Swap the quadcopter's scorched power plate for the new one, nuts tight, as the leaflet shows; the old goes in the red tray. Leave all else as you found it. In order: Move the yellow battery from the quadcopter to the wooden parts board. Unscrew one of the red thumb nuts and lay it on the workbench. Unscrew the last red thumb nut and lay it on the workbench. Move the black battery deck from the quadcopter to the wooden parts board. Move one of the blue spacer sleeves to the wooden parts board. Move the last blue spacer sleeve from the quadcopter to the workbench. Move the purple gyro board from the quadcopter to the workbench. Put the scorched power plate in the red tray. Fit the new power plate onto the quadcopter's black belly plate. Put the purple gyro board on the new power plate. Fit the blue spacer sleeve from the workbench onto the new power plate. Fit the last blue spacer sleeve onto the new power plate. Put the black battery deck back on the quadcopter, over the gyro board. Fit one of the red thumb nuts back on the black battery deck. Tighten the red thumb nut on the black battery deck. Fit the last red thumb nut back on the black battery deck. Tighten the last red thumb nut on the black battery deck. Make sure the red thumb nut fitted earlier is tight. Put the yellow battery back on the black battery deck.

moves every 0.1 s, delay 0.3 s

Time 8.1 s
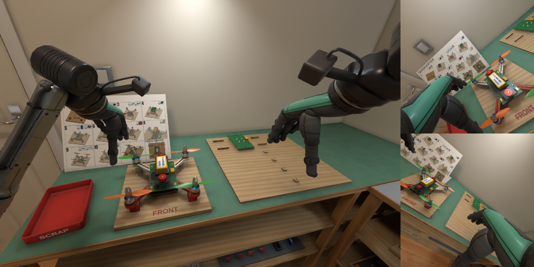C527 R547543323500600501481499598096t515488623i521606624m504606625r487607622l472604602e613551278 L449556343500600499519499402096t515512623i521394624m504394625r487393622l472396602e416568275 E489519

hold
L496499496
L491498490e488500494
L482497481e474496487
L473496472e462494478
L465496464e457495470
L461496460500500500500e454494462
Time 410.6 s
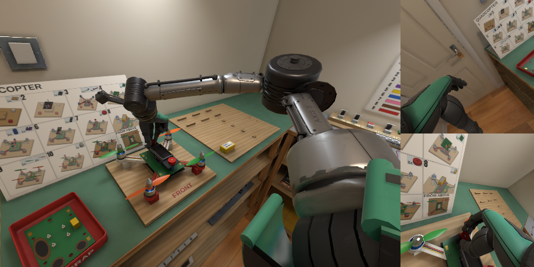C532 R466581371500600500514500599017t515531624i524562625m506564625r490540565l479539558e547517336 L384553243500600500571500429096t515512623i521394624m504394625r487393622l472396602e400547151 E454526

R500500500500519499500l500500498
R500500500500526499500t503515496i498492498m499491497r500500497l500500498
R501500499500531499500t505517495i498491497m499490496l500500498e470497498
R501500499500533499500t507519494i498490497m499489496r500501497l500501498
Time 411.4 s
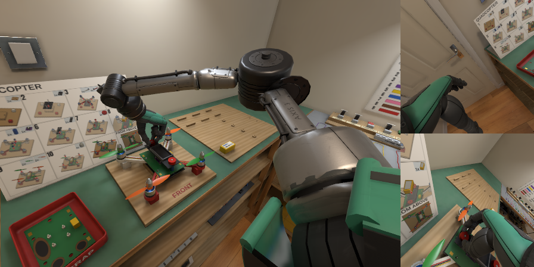C532 R466581371500600500565500576015t510532623i524561625m506564625r490541558l479540553e533516335 L384553243500600500571500429096t515512623i521394624m504394625r487393622l472396602e400547151 E454526

R500503500500515500500
R500503499499509499500t504513495i498493498m500490496r500502499
R499503499499504500500
hold
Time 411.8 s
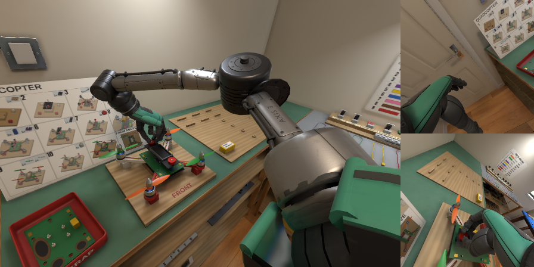C532 R466580371500600500589500546006t512538622i524557624m506561625r490541556l478541551e524519335 L384553243500600500570500429096t515512623i521394624m504394625r487393622l472396602e399547151 E454526

hold
Rt505512496i498495498m500491496
Rt505511497i498495499m500492497
Rt505509497i498496499
R499501499m499493497
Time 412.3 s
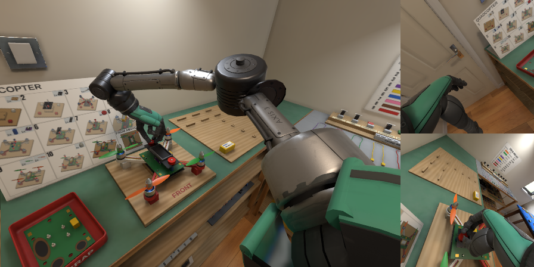C532 R466580371500600500591500541006t512538622i524557624m506561625r490543556l478542551e522519334 L384553243500600500571500429096t515512623i521394624m504394625r487393622l472396602e399547151 E454526

R500497499t504506498i499497499e499496500
R500492499t504505498m500494497e500493498
R499488499t504504499i499498500m500495498
R499487500t502505499i499497499m500495498
R500492500500500500500t501505499i500498499m500497499
R501496501t499492503i501505501m500504502r500497510l501497509
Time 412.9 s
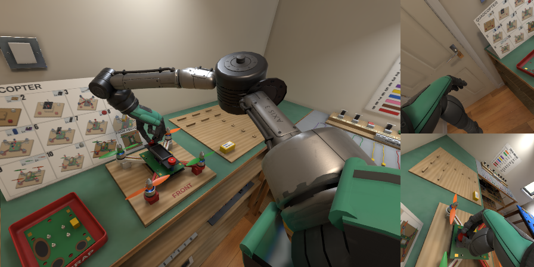C532 R466579371500600500591500541005t514539622i523557624m506560625r490543556l478542551e522518334 L384553243500600500571500429096t515512623i521394624m504394625r487393622l472396602e400547151 E454526

hold
hold
R500499500l500500502
Rr500500501
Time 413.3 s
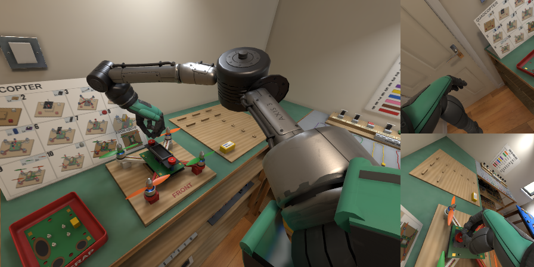C532 R466575371500600500591500541000t516542621i523555624m506555623r490542558l479541553e522517333 L384553243500600500570500429096t515512623i521394624m504394625r487393622l472396602e400547151 E454526

hold
hold
R500499499500492500500t500493500i500506500m500507500
R500499499500482500500t500490500i500510500m500510500
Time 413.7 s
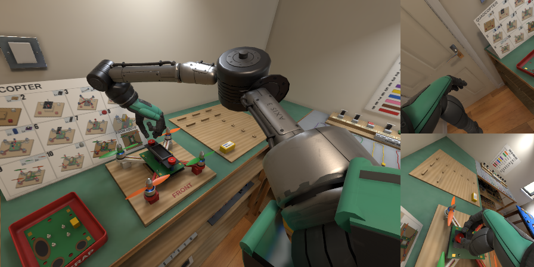C532 R466575371500600500591500541010t515534624i524560625m506559625r490540566l479539560e522516333 L384553243500600500570500429096t515512623i521394624m504394625r487393622l472396602e400547151 E454526

R500499499500468500500
R501500500500457501500e535493504
R501500500500451501500
R501500499500452501500
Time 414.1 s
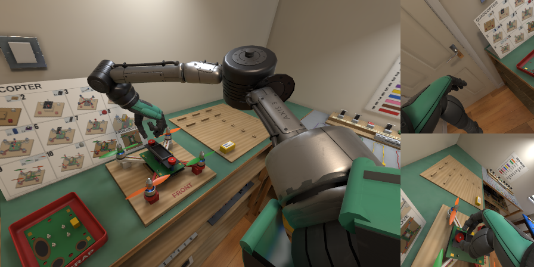C532 R466575371500600500582500557025t515527624i524567625m506567625r490540566l479539560e525516334 L384553243500600500570500429096t515512623i521394624m504394625r487393622l472396602e400547151 E454526

R500505499501463500500e533502501
R500510499501476500500
R500512500500488501500
R500511500
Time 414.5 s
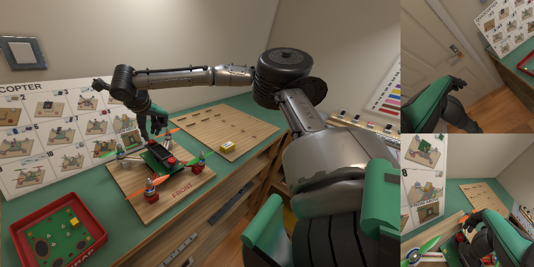C532 R466575371500600500528500596030t515524624i524570625m506569625r490540566l479539560e541515335 L384553243500600500570500429096t515512623i521394624m504394625r487393622l472396602e400547151 E454526

R500508500
R500505500500500500500
R500502500
hold
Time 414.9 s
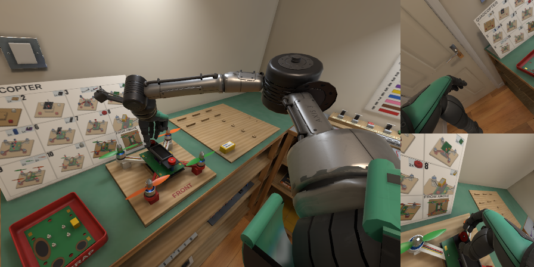C532 R466580371500600500513500599030t515524624i524570625m506569625r490540566l479539560e547516336 L384553243500600500571500429096t515512623i521394624m504394625r487393622l472396602e400547151 E454526

hold
Rt500504500i500496500m500495500
Ri500491500m500491500
Rt500504500i500491500m500496500
Rt500504500i500496500m500496500
Ri500502500m500501500
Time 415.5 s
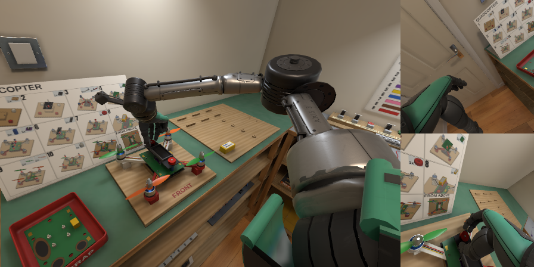C532 R466581371500600500513500599029t515525624i524569625m506568625r490540566l479539560e547517336 L384553243500600500571500429096t515512623i521394624m504394625r487393622l472396602e400547151 E454526

Rt500499500i499500500m501500500
Rt501506498i499495499m500496498r500500499l500500499
Rt501513496i499491498m500493497r500500497l501500497
R500500500500502500500t501508498i500494498m500495498
R500500499500506500500t501509497i499495498m500495498r500500497l501501497
R500500499500513500500t501511497i499494498m500494498r500500497l501500497
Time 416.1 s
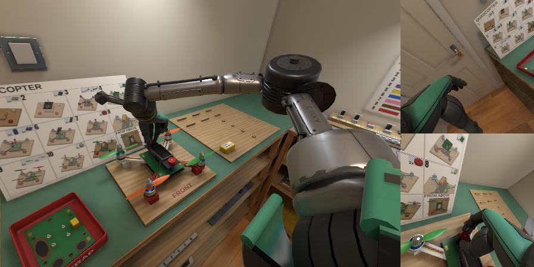C532 R466581371500600500513500599019t515530624i523563625m506564625r490540566l479539560e547517336 L384553243500600500571500429096t515512623i521394624m504394625r487393622l472396602e400547151 E454526

R500500500500519500500t502512497i498493498
R500500500500525499500t503514496i498492498m500492497r500500497l500500498
R501500500500530499500i498492498l500500498e471497498
R501500499500534499500t506516495i498491497m499491496r500501497l500500498
